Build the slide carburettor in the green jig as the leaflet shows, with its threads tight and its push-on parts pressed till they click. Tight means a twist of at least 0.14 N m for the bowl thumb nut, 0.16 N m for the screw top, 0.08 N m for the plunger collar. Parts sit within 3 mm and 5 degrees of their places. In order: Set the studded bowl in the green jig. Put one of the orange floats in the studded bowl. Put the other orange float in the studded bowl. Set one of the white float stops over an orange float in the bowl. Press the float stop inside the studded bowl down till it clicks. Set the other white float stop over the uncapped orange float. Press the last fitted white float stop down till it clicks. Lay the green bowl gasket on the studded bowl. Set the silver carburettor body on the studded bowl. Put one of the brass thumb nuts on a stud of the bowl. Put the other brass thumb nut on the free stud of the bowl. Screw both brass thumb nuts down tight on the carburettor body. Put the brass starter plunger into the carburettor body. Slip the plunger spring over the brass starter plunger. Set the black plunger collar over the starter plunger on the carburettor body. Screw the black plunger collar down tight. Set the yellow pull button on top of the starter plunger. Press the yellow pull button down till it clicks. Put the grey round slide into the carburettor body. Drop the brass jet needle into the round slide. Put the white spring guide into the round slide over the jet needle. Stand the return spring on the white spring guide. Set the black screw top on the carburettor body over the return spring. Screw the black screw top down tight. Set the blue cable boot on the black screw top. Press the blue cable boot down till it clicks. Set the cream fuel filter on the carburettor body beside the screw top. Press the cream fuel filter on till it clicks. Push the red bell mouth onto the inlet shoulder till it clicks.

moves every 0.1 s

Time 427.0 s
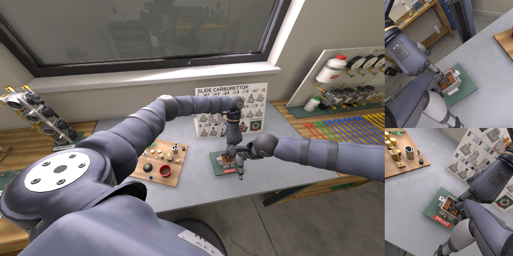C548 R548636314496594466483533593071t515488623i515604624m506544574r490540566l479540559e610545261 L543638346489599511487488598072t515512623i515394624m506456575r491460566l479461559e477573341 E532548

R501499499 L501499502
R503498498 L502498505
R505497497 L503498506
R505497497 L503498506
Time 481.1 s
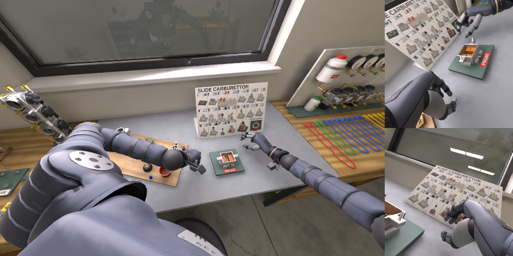C548 R573644354448572547476436573023t515528624i523565625m506566625r490541566l478539559e611584250 L506648320515598490454498411005t516469623i516441624m506456574r490460566l479461559e410588321 E532548

L499499499502490504500t502475491i504522490m500500497r500500498l500500498
L500499499502491504500t500498500i500501500m500499500r499500500l500501500
L500499499502491504500t499510503i498488504m500500501r500500501
L500499499502491504500t499511503i498487504
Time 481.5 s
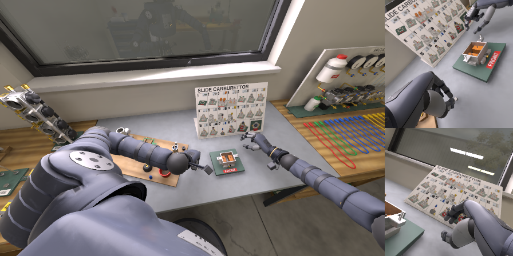C548 R573644354448572547476436573023t515528624i523565625m506566625r490541566l478539559e611585250 L505647320510599495469498405000t516464623i516444624m506456573r490460565l479461559e415594321 E532548

L499499499501491504500l500500501
L499500500501492504500
L500500500501492503500
L500500499502493503500
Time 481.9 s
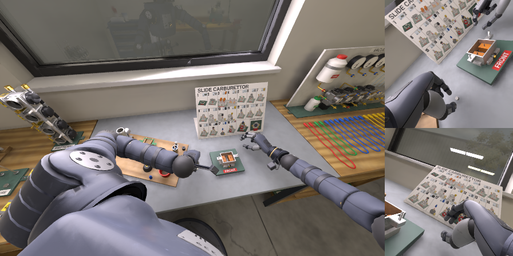C548 R573644354448572547476436573023t515528624i523565625m506566625r490541566l478539559e611585250 L505647320505600497482498402009t515471624i515437625m506456574r490460566l478461560e420599321 E532548

L500501499501494503500e512507501
L500502499501494503500
L501501500501495502500
L500501500501496502500
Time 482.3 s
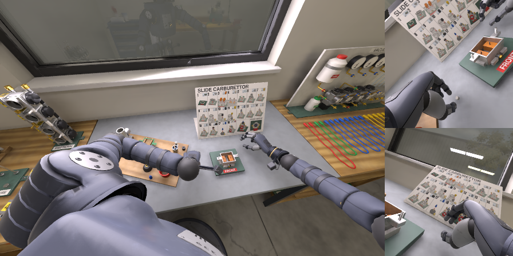C548 R573644354448572547476436573023t515528624i523565625m506566625r490541566l478539559e611584250 L505647320502600499490499400010t515471624i515437625m506456574r490460566l478461560e425602321 E532548

L500501500501497501500
L500501500500498501500
L500500500500499501500
hold
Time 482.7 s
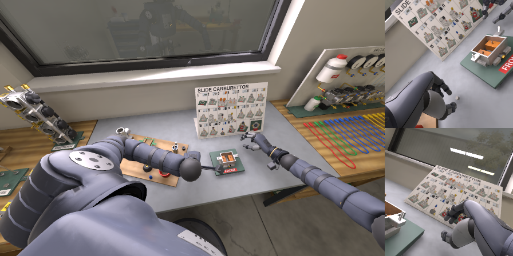C548 R573644354448572547476436573023t515528624i523565625m506566625r490541566l478539559e611585250 L505648320500600500494500400010t515471624i515437625m506456574r490460566l478461560e427603321 E532548

hold
L504505500
L508510500
L506513500
